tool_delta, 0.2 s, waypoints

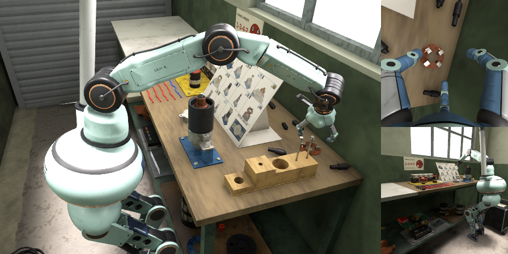R 458 638 958, 19 87 46, 97 -25 7, 96, tips 0 -56 147, 48 28 146, -49 28 147. Base. Camera 1509, 0 55 84, 100 0 0

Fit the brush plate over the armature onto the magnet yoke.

R491495518500500500501t500500500i500500500m500500499
